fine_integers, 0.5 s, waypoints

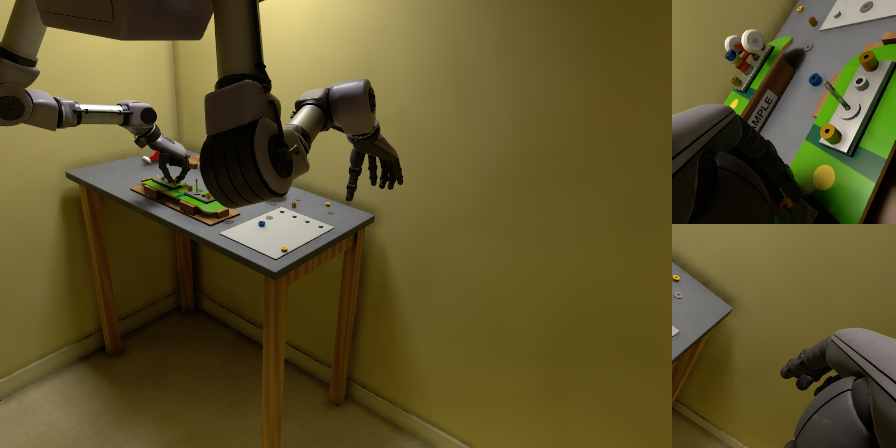R 306 -329 1006, 0 0 -100, 100 0 0, 96, tips 15 -12 123, 26 105 124, 5 106 125, -16 106 122, -40 102 103. L 314 325 847, 5 12 -99, -88 47 1, 5, tips 16 -37 123, 21 -56 124, 5 -57 125, -11 -40 62, -27 -37 56. Base. Camera -499 -775 1348, 76 48 -43, 57 -82 8
30604,-32949,100584,-22201,-22208,-5,9600,1502,-1205,12307,2592,10542,12444,500,10633,12532,-1610,10618,12174,-3972,10202,10319,31415,32540,84680,-15636,25980,1169,492,1601,-3665,12330,2123,-5584,12426,500,-5731,12464,-1141,-4030,6183,-2707,-3744,5606,0,0,0

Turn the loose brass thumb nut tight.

30640,-32934,100593,-22214,-22218,2,9600,1499,-1201,12307,2591,10539,12445,500,10631,12533,-1610,10615,12175,-3972,10200,10320,31443,32664,84837,-7832,29158,446,0,1585,-4774,11969,2122,-5068,12317,500,-5042,12182,-1147,-4131,5638,-2710,-3795,5311,3,-4,0
